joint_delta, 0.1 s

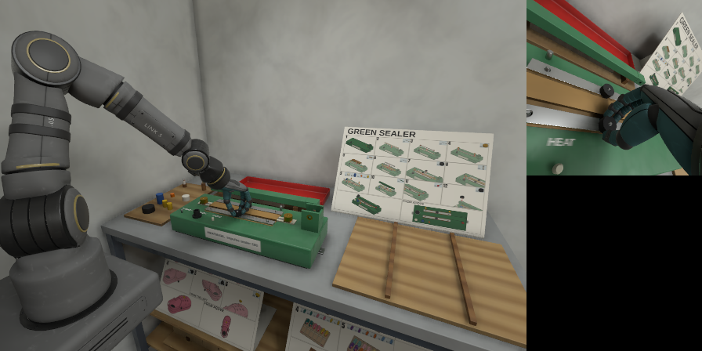R joints -47 21 -65 130 51 8 -27, 452 -117 78, 0 1 -100, 85 -53 -1, 15, tips 7 26 104, 21 52 105, 5 54 105. Torso joints 557. Base. Camera -125 -499 437, 84 43 -34, 44 -90 -3

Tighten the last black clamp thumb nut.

R347733351462472629849486t510521493i497491497m500489495 B500500500
